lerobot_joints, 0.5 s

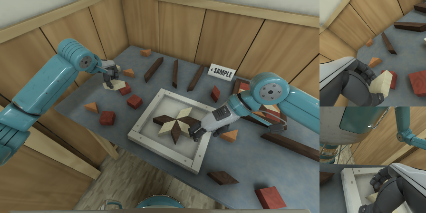R joints 48 55 -49 124 92 -75 -43, 343 -157 89, 0 1 -100, -17 99 1, 55, tips 15 12 124, 21 82 125, 4 82 125. L joints 55 33 -41 96 36 -81 31, 592 202 103, 0 0 -100, -99 14 0, 29, tips 15 -24 124, 22 -70 126, 4 -67 125. Torso joints 310. Base. Camera 142 -1 518, 61 0 -80, 0 -100 0
{"right_j1.pos": 47.7, "right_j2.pos": 54.7, "right_j3.pos": -49.0, "right_j4.pos": 124.1, "right_j5.pos": 92.1, "right_j6.pos": -74.6, "right_j7.pos": -43.4, "right_grip.pos": 58, "right_thumb_x.pos": 14.6, "right_thumb_y.pos": 11.7, "right_thumb_z.pos": 124.4, "right_index_x.pos": 20.9, "right_index_y.pos": 81.8, "right_index_z.pos": 125.5, "right_middle_x.pos": 4.0, "right_middle_y.pos": 82.3, "right_middle_z.pos": 125.3, "left_j1.pos": 55.3, "left_j2.pos": 32.5, "left_j3.pos": -41.3, "left_j4.pos": 95.7, "left_j5.pos": 35.8, "left_j6.pos": -80.6, "left_j7.pos": 30.8, "left_grip.pos": 30, "left_thumb_x.pos": 14.8, "left_thumb_y.pos": -24.1, "left_thumb_z.pos": 124.3, "left_index_x.pos": 22.0, "left_index_y.pos": -69.6, "left_index_z.pos": 125.5, "left_middle_x.pos": 4.4, "left_middle_y.pos": -67.0, "left_middle_z.pos": 125.2, "t1.pos": 310.0, "forward.pos": 0.0, "left.pos": 0.0, "turn_left.pos": 0.0}

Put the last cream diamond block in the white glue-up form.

{"right_j1.pos": 45.5, "right_j2.pos": 59.5, "right_j3.pos": -49.3, "right_j4.pos": 130.1, "right_j5.pos": 100.5, "right_j6.pos": -81.9, "right_j7.pos": -60.5, "right_grip.pos": 58, "right_thumb_x.pos": 14.8, "right_thumb_y.pos": 11.4, "right_thumb_z.pos": 124.4, "right_index_x.pos": 20.8, "right_index_y.pos": 82.1, "right_index_z.pos": 125.5, "right_middle_x.pos": 4.0, "right_middle_y.pos": 82.1, "right_middle_z.pos": 125.3, "left_j1.pos": 55.4, "left_j2.pos": 29.1, "left_j3.pos": -44.8, "left_j4.pos": 100.3, "left_j5.pos": 43.6, "left_j6.pos": -78.8, "left_j7.pos": 18.7, "left_grip.pos": 15, "left_thumb_x.pos": 16.8, "left_thumb_y.pos": -39.8, "left_thumb_z.pos": 120.3, "left_index_x.pos": 21.0, "left_index_y.pos": -57.6, "left_index_z.pos": 122.6, "left_middle_x.pos": 4.6, "left_middle_y.pos": -62.8, "left_middle_z.pos": 124.0, "t1.pos": 310.0, "forward.pos": 0.0, "left.pos": 0.0, "turn_left.pos": 0.0}
